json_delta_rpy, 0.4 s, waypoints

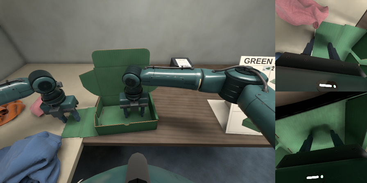R 433 15 15, 0 0 -100, 9 -100 0, 60. L 408 290 14, 1 -5 -100, 11 -99 5, 46. Base. Head 0 42. Camera 110 0 444, 75 0 -67, 0 -100 0

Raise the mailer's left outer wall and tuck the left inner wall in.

{"right": {"position": {"x": 1.9, "y": 2.0, "z": -12.0}, "rotation": {"roll": 0.2, "pitch": 0.1, "yaw": 0.0}}, "left": {"position": {"x": 0.0, "y": -2.0, "z": 4.0}, "rotation": {"roll": -1.0, "pitch": -0.4, "yaw": -0.2}, "grip": 0.41}, "base": {"forward": -0.1, "left": -0.1, "turn_left": 0.0}, "head": {"pan": 0.1, "tilt": -0.1}}
